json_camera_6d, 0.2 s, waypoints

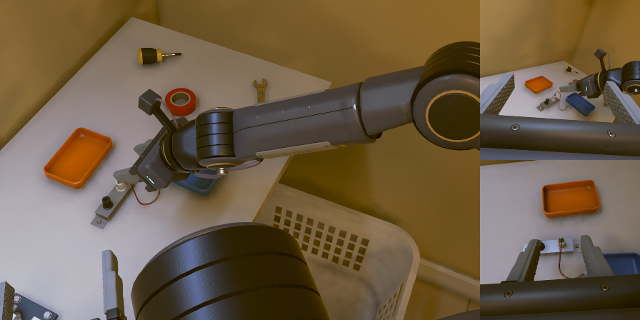R -176 5 939, -67 15 72, 44 -70 56, 50. L -198 130 625, -19 -72 67, 95 -30 -5, 110. Camera 842, 0 -63 -78
{"right": {"position": [-0.176, 0.005, 0.939], "rotation": [-0.591, -0.697, -0.405, 0.444, -0.701, 0.558], "gripper": 0.050}, "left": {"position": [-0.198, 0.130, 0.625], "rotation": [-0.235, -0.628, -0.742, 0.953, -0.298, -0.050], "gripper": 0.110}}

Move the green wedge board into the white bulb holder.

{"right": {"position": [-0.156, -0.004, 0.911], "rotation": [-0.594, -0.697, -0.402, 0.444, -0.701, 0.558], "gripper": 0.050}, "left": {"position": [-0.198, 0.130, 0.626], "rotation": [-0.234, -0.628, -0.742, 0.953, -0.298, -0.048], "gripper": 0.110}}
